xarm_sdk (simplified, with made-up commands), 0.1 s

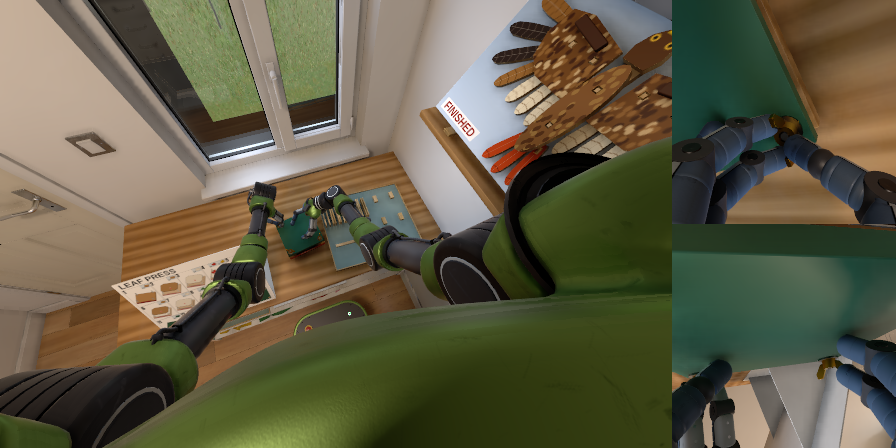R 523 -4 868, -35 70 -63, -92 -38 10, 74, tips 0 -46 145, 12 45 147, -12 45 147. L 583 77 871, -12 -25 -96, 41 87 -28, 0, tips 0 9 141, 12 -12 148, -12 -2 145. Base. Head -20 64. Camera 87 -21 1771, 41 -14 -90, -34 -94 0
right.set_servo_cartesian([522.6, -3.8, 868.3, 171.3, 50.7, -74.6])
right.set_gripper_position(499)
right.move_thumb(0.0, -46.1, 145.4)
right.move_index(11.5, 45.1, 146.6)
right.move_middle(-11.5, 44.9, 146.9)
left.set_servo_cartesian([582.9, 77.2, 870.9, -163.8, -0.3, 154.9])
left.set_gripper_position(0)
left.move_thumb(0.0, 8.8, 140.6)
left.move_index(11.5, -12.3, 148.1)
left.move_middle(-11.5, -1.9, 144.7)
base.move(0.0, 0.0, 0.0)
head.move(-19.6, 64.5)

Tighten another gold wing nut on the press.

right.set_servo_cartesian([519.8, -4.4, 857.0, 171.8, 49.8, -73.9])
right.set_gripper_position(399)
right.move_thumb(0.0, -47.4, 146.4)
right.move_index(11.5, 30.5, 146.4)
right.move_middle(-11.5, 44.6, 146.9)
left.set_servo_cartesian([583.9, 76.1, 868.3, -163.3, -0.3, 145.6])
left.move_thumb(0.0, -9.8, 131.1)
left.move_index(11.5, 15.5, 132.9)
left.move_middle(-11.5, 14.2, 135.4)
base.move(0.0, -0.1, 0.0)
